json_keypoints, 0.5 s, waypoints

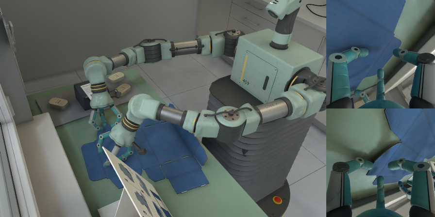R 666 -203 24, 7 45 -89, 14 88 46, 37, tips 0 -27 133, 23 13 132, -23 13 132. L 725 -48 32, 53 -8 -85, 55 79 27, 63, tips 0 40 142, 34 -20 141, -34 -20 142. Base. Camera 955 639 839, -43 -65 -63, -85 52 4
{"right": {"points": [657.6, -257.5, 130.4, 661.9, -228.6, 10.5, 670.1, -178.2, 36.7], "thumb": [0.0, -26.9, 132.9], "index": [23.2, 13.4, 132.3], "middle": [-23.0, 13.1, 132.4]}, "left": {"points": [661.6, -39.0, 133.3, 747.5, -15.2, 42.8, 701.8, -81.1, 20.5], "thumb": [0.0, 39.9, 141.8], "index": [34.3, -19.6, 141.4], "middle": [-34.1, -19.8, 142.0]}, "base": [0.0, 0.0, 0.000]}

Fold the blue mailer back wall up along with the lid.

{"right": {"points": [657.7, -257.6, 130.7, 662.9, -222.6, 12.7, 670.6, -175.2, 40.0], "thumb": [0.0, -23.0, 131.6], "index": [22.9, 12.9, 132.4], "middle": [-22.4, 13.3, 132.4]}, "left": {"points": [659.7, -38.7, 120.3, 752.0, -5.2, 32.9, 693.2, -90.5, 4.2], "thumb": [0.0, 40.0, 141.4], "index": [64.8, -38.6, 141.4], "middle": [-34.1, -20.2, 141.8]}}
